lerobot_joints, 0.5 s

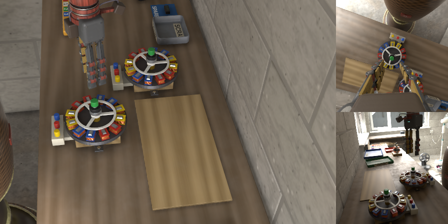R joints 4 -7 35 114 0 39 160, 433 -27 212, 0 0 -100, -26 96 0, 50. Torso joints 255. Camera 356 -916 984, 21 66 -72, 96 -26 4
{"j1.pos": 4.1, "j2.pos": -7.5, "j3.pos": 34.6, "j4.pos": 114.2, "j5.pos": 0.3, "j6.pos": 38.6, "j7.pos": 160.3, "grip.pos": 38, "t1.pos": 254.7}

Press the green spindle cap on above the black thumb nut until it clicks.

{"done": true}
